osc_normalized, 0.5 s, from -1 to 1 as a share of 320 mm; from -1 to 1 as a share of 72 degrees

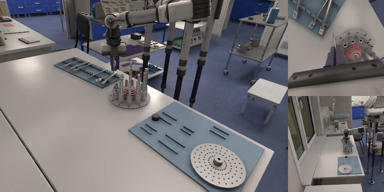R 581 48 123, 1 1 -100, -84 55 0, 4. Base. Camera 1138 751 529, -64 -56 -53, -69 72 7

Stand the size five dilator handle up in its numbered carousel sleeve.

[-0.190, 0.266, 0.060, 0.357, -0.104, 0.379, 1.00, 0.000, 0.000, 0.000]
